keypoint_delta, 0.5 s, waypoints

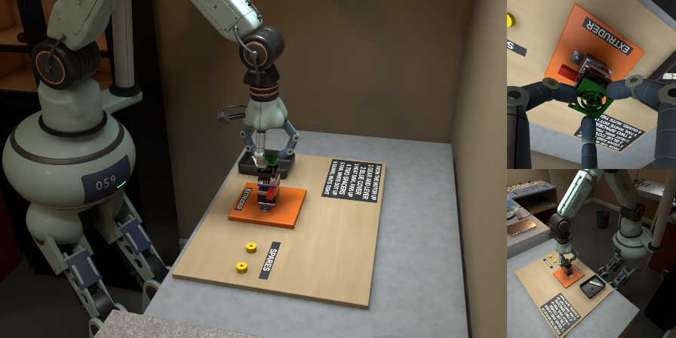R 14 580 1060, 3 100 0, 26 -1 96, 39, tips 0 -25 133, 26 11 133, -26 11 133. Base. Camera 717, -1 49 87, 100 3 0

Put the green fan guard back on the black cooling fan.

R500506501504500515496500486t500503498i478497488m521496489 B500500500
